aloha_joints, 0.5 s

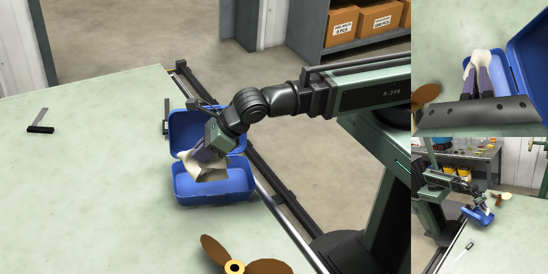R joints 7 16 16 -13 -53 -158, 585 -99 133, 57 -25 -78, -41 -91 -1, 7. Torso joints 627. Camera 925 709 890, -31 -71 -63, -91 40 0
[0.123, 0.016, 0.016, -0.229, -0.926, -2.763, 0.08, 0.627]

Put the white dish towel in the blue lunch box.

[0.144, 0.006, 0.006, -0.218, -0.959, -2.782, 0.05, 0.628]
